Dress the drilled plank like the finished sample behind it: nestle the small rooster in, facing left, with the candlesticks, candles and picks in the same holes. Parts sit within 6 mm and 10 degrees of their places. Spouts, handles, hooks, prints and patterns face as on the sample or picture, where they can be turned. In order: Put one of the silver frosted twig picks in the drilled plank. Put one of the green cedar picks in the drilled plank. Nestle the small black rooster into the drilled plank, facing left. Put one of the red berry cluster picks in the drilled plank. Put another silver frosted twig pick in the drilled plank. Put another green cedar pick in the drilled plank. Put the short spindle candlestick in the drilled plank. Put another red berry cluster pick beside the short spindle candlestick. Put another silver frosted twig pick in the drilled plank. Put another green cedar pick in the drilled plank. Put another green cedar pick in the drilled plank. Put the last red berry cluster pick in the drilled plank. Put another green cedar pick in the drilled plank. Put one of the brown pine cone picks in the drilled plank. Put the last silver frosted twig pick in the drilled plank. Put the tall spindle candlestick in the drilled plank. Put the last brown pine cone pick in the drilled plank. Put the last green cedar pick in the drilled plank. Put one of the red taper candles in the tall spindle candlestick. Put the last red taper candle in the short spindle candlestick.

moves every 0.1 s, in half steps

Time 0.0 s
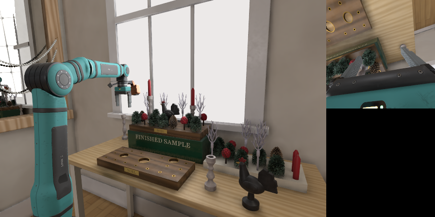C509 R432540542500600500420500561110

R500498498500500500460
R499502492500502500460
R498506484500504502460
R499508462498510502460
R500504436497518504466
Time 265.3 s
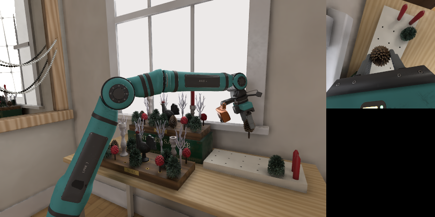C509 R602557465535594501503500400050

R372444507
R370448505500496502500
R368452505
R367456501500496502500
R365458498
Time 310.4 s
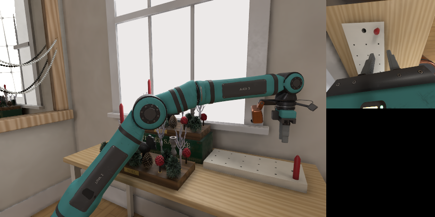C509 R623565424501600499463500407035

R570558473502502500500
R543546483500502500500
R523534491
R509518495
hold
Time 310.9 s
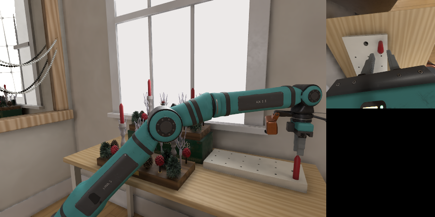C509 R634576420500600500462500408035

hold
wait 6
R496494501
hold
hold
hold
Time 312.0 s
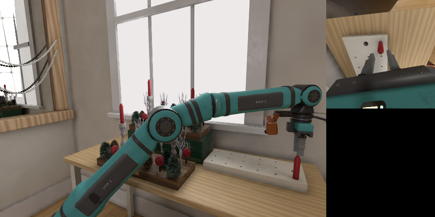C509 R634576420500600500462500408035

hold
R496504499
R496514499
R496532499
R496546499
R496550499
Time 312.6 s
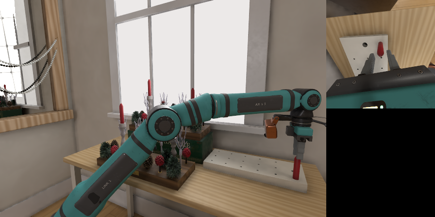C509 R634581420500600500462500408035

R496546499
R498534500
R498524500
R498512500
hold
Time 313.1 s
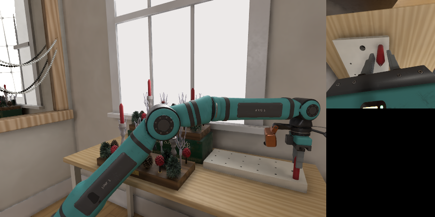C509 R634589420500600500462500408035

hold
hold
R496496499500500500475
hold
hold
hold
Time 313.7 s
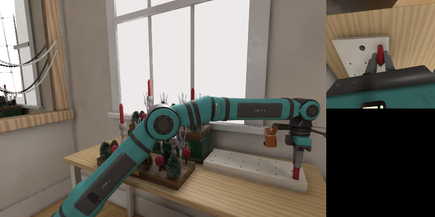C509 R633589420500600500462500408019

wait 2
R498486500
R498476500
R498462500
R498454502
R496442501
